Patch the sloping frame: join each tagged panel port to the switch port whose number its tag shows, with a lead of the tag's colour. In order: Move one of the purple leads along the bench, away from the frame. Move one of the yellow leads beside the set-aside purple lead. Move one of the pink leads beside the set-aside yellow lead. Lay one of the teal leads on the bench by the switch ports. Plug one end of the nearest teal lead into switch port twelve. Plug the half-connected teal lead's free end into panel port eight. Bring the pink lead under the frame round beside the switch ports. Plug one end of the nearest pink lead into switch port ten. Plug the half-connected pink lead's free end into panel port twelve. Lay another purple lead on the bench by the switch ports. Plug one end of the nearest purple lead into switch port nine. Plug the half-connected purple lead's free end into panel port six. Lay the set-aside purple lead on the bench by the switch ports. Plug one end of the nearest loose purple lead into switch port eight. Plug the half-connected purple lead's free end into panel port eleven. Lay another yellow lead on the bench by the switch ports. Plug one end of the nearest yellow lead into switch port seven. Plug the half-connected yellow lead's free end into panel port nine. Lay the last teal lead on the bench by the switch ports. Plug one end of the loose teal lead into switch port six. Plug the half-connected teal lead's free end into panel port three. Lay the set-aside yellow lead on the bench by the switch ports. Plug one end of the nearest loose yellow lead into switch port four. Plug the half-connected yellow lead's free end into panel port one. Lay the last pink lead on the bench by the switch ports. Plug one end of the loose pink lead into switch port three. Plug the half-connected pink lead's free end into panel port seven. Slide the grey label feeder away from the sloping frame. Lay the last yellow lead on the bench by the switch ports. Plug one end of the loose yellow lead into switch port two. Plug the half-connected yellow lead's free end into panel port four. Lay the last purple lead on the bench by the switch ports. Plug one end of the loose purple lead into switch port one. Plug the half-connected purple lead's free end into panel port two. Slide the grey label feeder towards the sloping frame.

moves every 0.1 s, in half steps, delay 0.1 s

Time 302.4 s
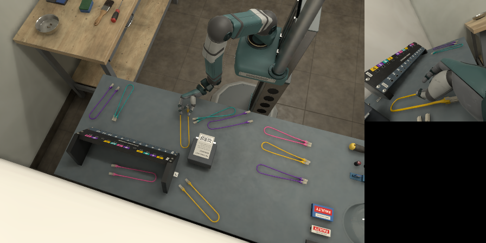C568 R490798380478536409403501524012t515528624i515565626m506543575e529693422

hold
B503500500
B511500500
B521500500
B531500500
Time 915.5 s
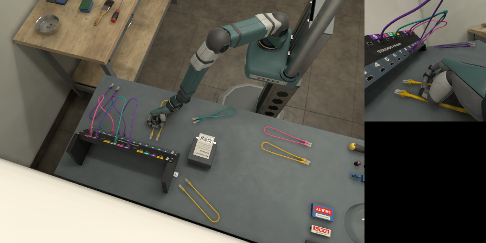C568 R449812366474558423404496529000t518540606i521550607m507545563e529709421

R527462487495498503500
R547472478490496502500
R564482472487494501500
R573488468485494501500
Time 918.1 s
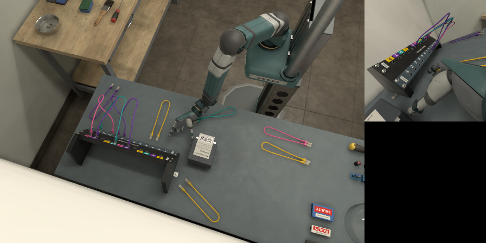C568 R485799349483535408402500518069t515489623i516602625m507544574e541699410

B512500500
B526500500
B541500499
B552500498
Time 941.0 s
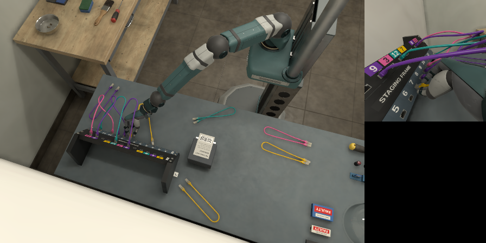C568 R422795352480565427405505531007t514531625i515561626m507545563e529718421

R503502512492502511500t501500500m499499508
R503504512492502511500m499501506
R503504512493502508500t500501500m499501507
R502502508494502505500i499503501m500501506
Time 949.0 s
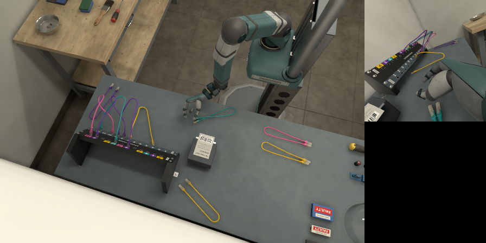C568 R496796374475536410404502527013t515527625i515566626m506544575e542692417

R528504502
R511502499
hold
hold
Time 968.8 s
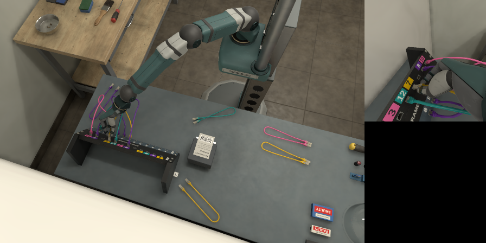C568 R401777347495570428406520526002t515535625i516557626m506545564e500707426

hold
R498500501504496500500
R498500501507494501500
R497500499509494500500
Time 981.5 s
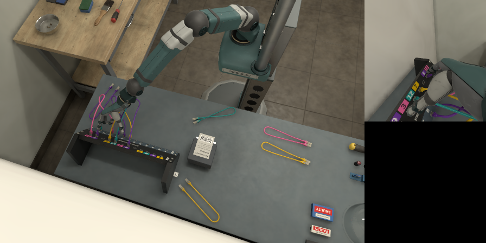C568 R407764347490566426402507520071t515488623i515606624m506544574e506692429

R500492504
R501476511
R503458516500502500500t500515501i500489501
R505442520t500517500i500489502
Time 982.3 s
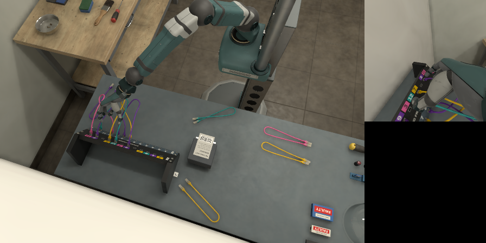C568 R411750352492567426404515524042t516508620i515586622m506544574e511682433

R612520531504524443500t501510489i501490488
R620528534508528441500t500504496i500497495
R624530534512530441500t501505498i501497497m500500498
R624528534517532441500t500500499i500499499m499500500
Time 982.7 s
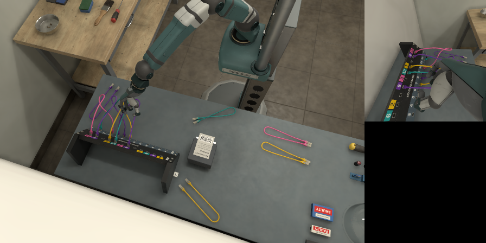C568 R431753358503569428419544538026t516518607i516575608m506544574e520672436

R624528534521532446500t500502499i501496498m500500499
R626528533524532449500i500499500m500500501
R626530533530534451500t500501500i500499500
R625528532534534455500t500500501i500501501
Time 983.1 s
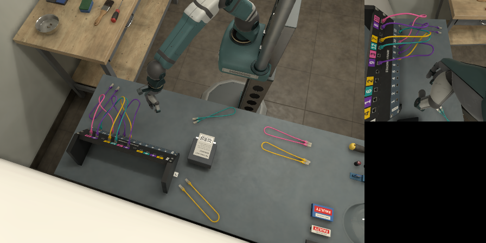C568 R461760367516575436456563564023t516520606i517573607m506544574e528666438

R625528532539532460500t500501500i500498500
R625528532543528464500t500499500i500500501
R625530532547526469500
R625530532550524474500t500499500i500501500
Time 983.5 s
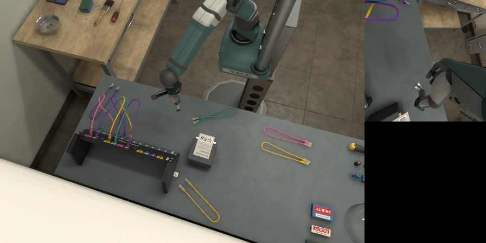C568 R484765374523584451486553584023t516521606i517573607m506544574e533665435

R616536530551520481500
R603550527546514485500
R574568521535508490500
R536580512520504495500
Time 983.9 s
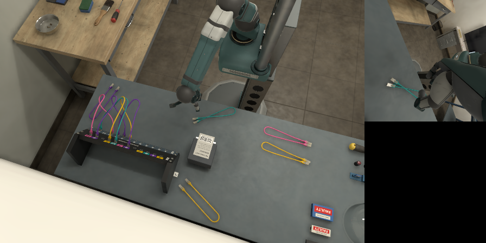C568 R510775382531593480506519598024t516520606i517574607m506544574e536668427

R509574505
R499558503
R498536501
hold
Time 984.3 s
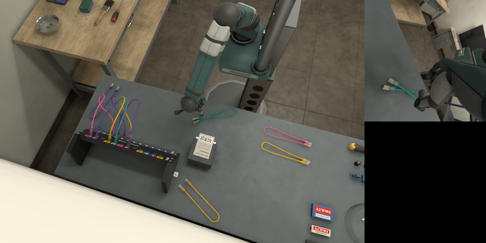C568 R513789383532594485508514599024t516520606i517574607m506544574e534675419

hold
hold
hold
R500500500 B504500500
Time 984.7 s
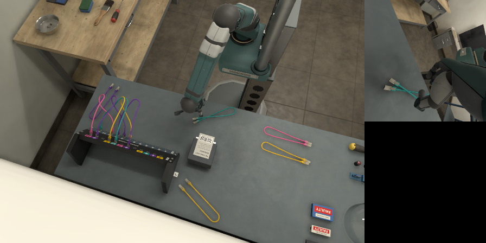C568 R513790383532594484507514599024t516520606i517574607m506544574e533676418

B516500500
B533500499
B546500499
B551500498
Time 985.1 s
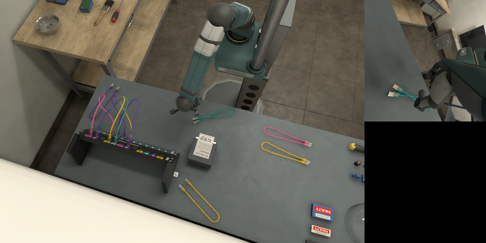C568 R508789384531594485507514599024t516520606i517574607m506544574e527676420

B548500498
B539500499
B523500499
hold
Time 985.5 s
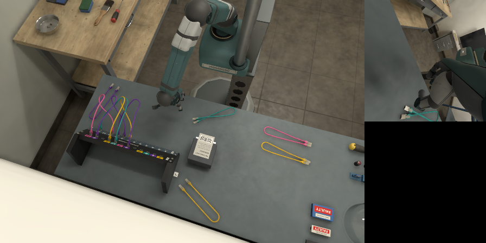C568 R486790391532593484508514599024t516520606i517574607m506544574e508676426

hold
hold
hold
hold
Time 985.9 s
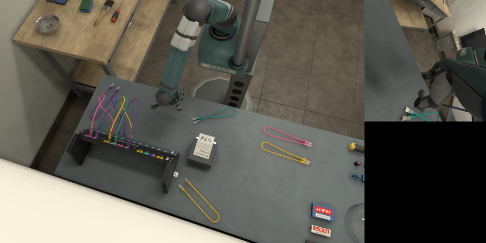C568 R486790391531594484508514599024t516520606i517574607m506544574e507676427

hold
hold
hold
R511506495500496500500
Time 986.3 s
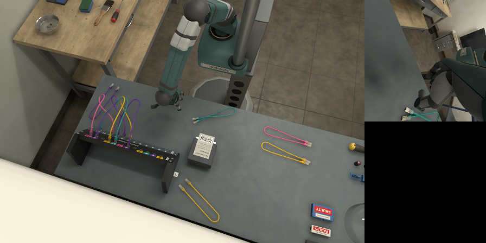C568 R486790391532594484508514599024t516520606i517574607m506544574e507676427

R526514490500492500500
R541526483500488500500
R553534477500484500500
R566542471500480500500
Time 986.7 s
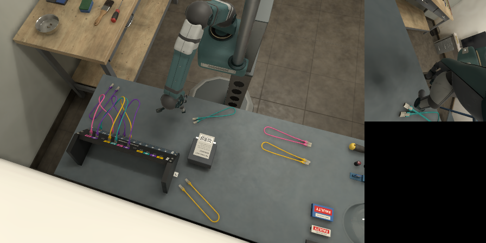C568 R492793389532594486502514599024t516520606i517574607m506544574e509677425

R573544468500478500500
R568542470500480500500
R555534476500484500500
R538526482500488500500
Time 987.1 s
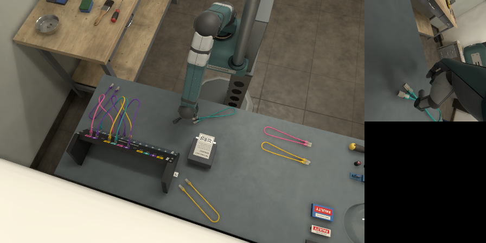C568 R507802382534594492487513598024t516520606i517574607m506544574e516682417

R525518488500490500500
R513508494
hold
hold
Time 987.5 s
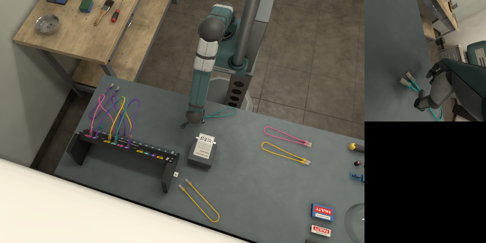C568 R512805380534594494481513597024t516520606i517574607m506544574e520685413

hold
hold
hold
R490506489500502500500
R482512480
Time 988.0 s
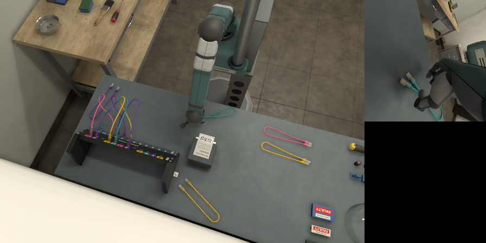C568 R512805380534594494482513597024t516520606i517574607m506544574e520685413

R481522478500502500500
R486526484
R494526492
R498522496t501504500i501495500
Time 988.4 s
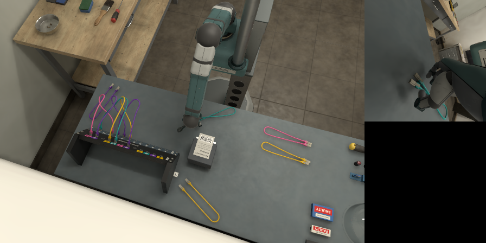C568 R509809377535594494483513598024t516520606i517574607m506544574e518690410

R500516500
hold
R501502502t500503500i500495500
hold
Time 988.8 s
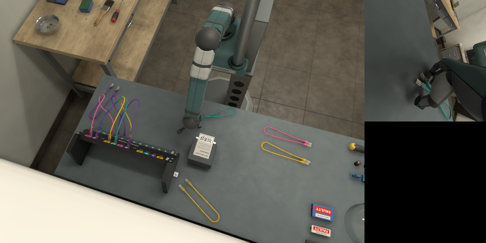C568 R508813376535594493483513598019t517523606i517570607m506544574e517693409

R500500500500500500500t500502500i500495500
Rt501503500i501495500
hold
Rt500499500i500499500
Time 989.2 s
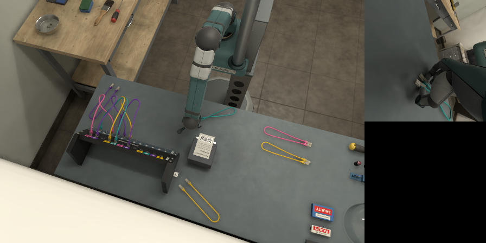C568 R508813376535594493483513598014t517526606i518565608m506544574e517693409

Rt500502499i500498499m500500499
Rt500505498i500495497m500500497
Rt500506498i501494497
Rt500506498i501492497m500500497
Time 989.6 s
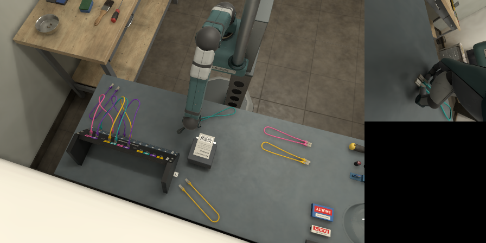C568 R508813376535594493483513598012t517527606i518564608m506544573e517693409

Rt501507498m500500497
R501498502m500500497
R501486502m500500497
R498472501t500506497m500500497
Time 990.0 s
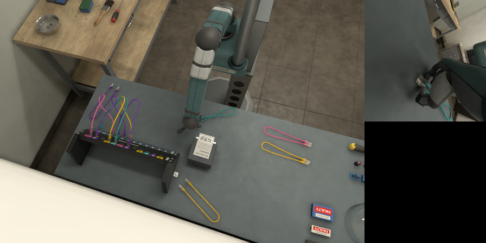C568 R508812376535594493483513598011t518528607i517564608m506544569e517693409

R498454501m500500497
R500442500m500500497
R501426502m500500497
R501414502t499506497m500501498
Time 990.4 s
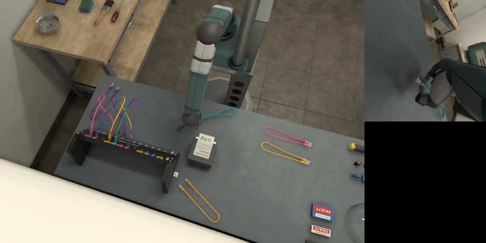C568 R508804376535594493483514598011t518528607i517564608m506544566e518687412

R501400502m500501498
R500392500i502491496
R500384500
R498378501
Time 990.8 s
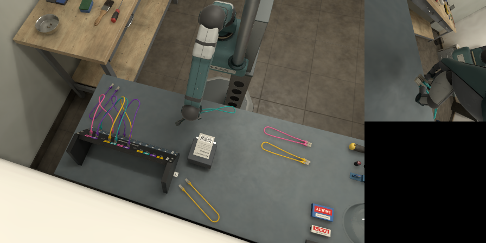C568 R508784376534594493483514598012t518528607i517564608m506545563e521676420

R499376503
R498380501
R500392500
R500404500
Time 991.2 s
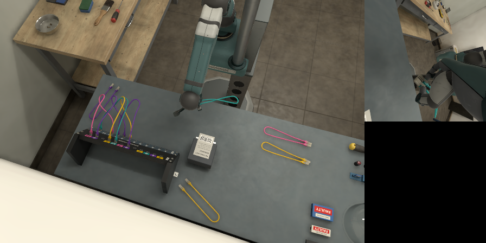C568 R508762376534594493483514598012t518528607i518564609m506545563e524667430

R500422500
R497438499
R497454499
R498468501
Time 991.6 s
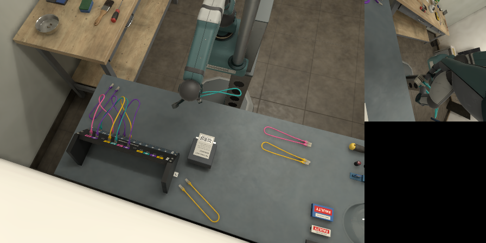C568 R508741376534594493483514598012t518528607i518564609m506545563e526663434

R501484502
Ri501491495
R500500500
hold
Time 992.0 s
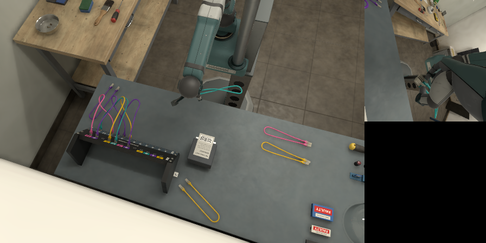C568 R508737376534594493483513598012t518528607i518564608m506545563e526663435

hold
hold
hold
hold
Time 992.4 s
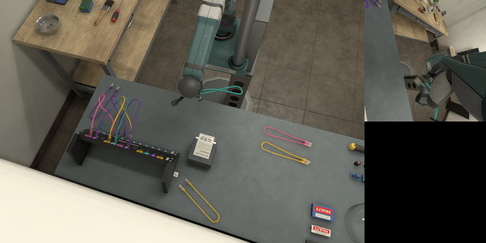C568 R508737376535594493483513598012t518528607i517564608m506545563e526663435

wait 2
R489496501494500501500
R477492502487498500500t499506497
R465488505479496499500t498506497
R455484508473496499500
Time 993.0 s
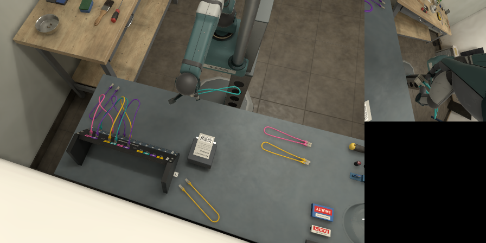C568 R505736376535593488482520596012t518528607i517564608m506545563e525662437

R443480507466494503500
R435478507461490505500
R424474507454486511500
R415470507450484517500
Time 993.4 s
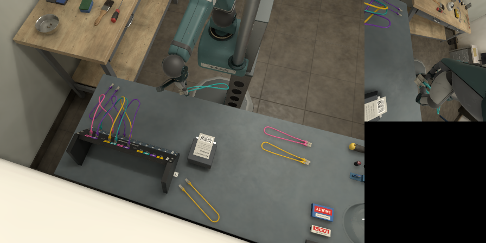C568 R492732377535588467476542587012t517528607i517564608m506545563e524657447

R409468508451482523500
R408468506454480528500
R407468504458478533500
R408468506461476538500
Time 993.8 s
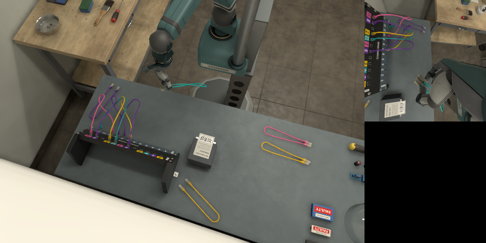C568 R475726377528579445459561568012t517528607i517564608m506545563e526652460

R406468507465478543500
R407468509469478546500
R406468507475478550500
R409470508478480552500
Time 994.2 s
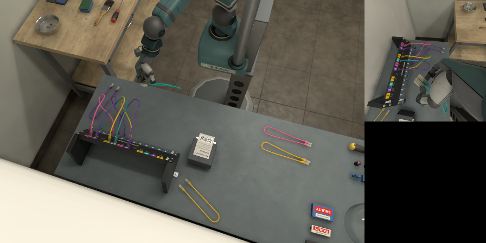C568 R454718377515569429429557540012t517528607i517564608m506545563e529650467

R410472507483482552500
R415472507485484553500
R421476506490488549500
R432478506493490545500
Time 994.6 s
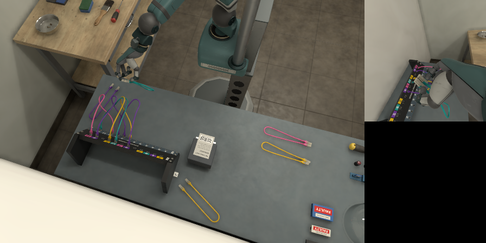C568 R436712377501563422408530524012t517528607i517564608m506545563e528650469

R443482505494492538500
R453484504496494533500
R464488504498496523500
R477492502499498516500
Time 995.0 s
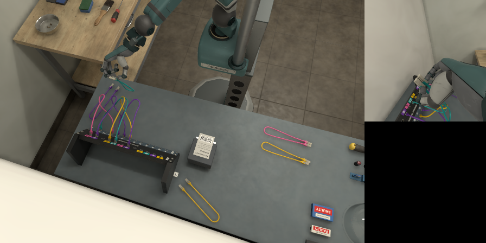C568 R424708378489559420402506518012t517528607i517564608m506545563e525651468

R487496501
R496500502500500504500
R498500501
hold
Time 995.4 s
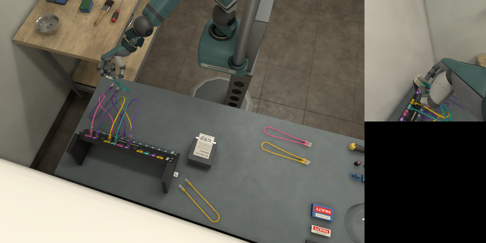C568 R422707378486558420401501517012t517528607i517564608m506545563e524651468

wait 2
B499500500
B497500500
B496500500
B494500500
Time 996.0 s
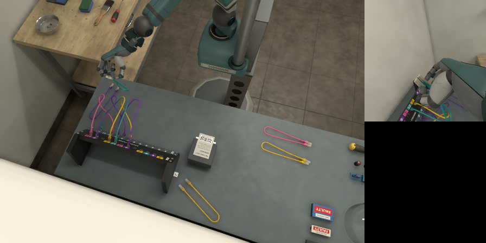C568 R422707378486558420401501517012t517528607i517564608m506545563e525651467

B493500500
B491500500
B491500500
B490500500
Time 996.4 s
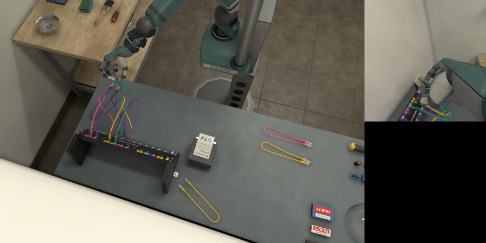C568 R424707377486558420401501517012t517528607i517564608m506545563e527651467

B490500500
B489500500
B489500500
B490500500
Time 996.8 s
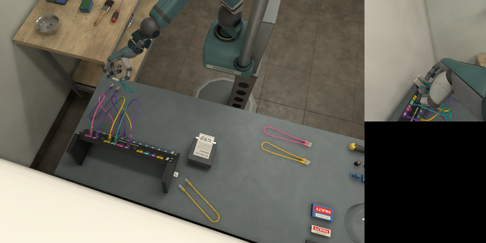C568 R429707375486558420401501517012t517528607i517564608m506545563e531651465

B490500500
B491500500
B492500500
B494500500
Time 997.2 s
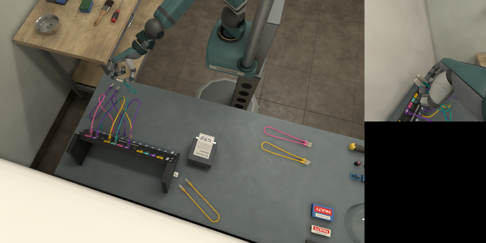C568 R433707374486558420401501517012t517528607i517564608m506545563e535651464

B495500500
hold
B498500500
hold
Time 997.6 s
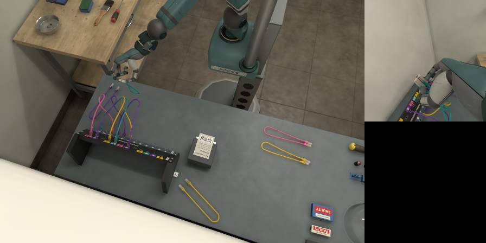C568 R435707374486558420401501517012t517528607i517564608m506545563e537651463

B498500500
B497500500
B495500500
B493500500
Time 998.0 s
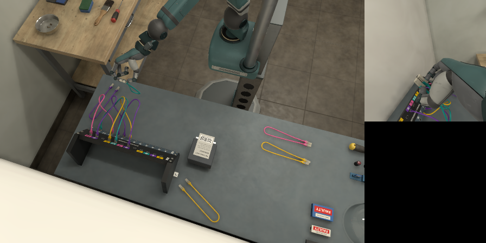C568 R436707373486558420401501517012t517528607i517564608m506545563e538651463

B492500501
B491500501
B490500500
B489500500
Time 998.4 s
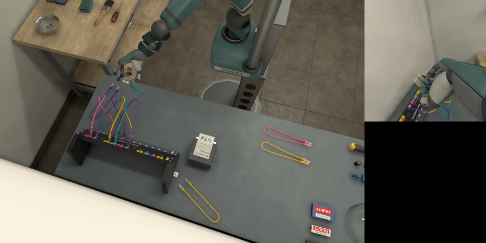C568 R439707372486558420401501517012t517528607i517564608m506545563e541651462

B489500500
B490500500
B490500500
B490500500
